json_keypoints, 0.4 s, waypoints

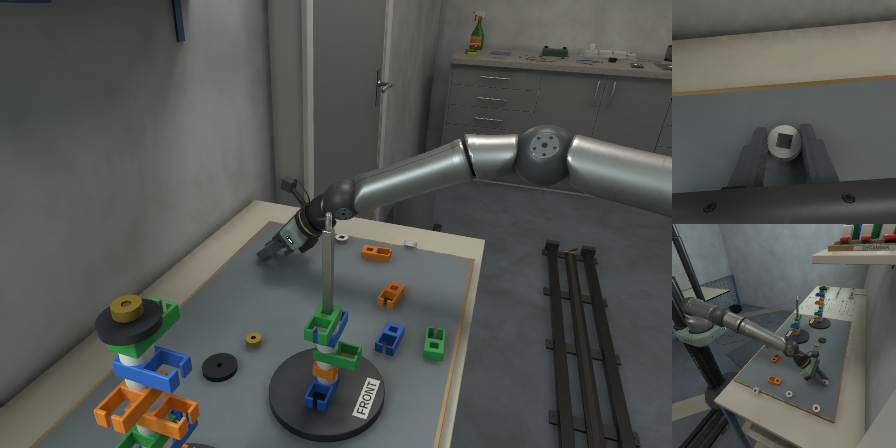R 914 -75 31, 76 -1 -65, -1 -100 0, 28. Base. Camera 496 734 566, 27 -84 -46, -95 -32 2
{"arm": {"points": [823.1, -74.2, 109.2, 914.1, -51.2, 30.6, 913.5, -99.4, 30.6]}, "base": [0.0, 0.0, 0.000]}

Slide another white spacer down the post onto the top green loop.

{"arm": {"points": [790.9, -4.9, 225.6, 881.7, 8.6, 147.7, 882.4, -11.4, 147.7]}, "base": [0.0, -0.2, 0.000]}
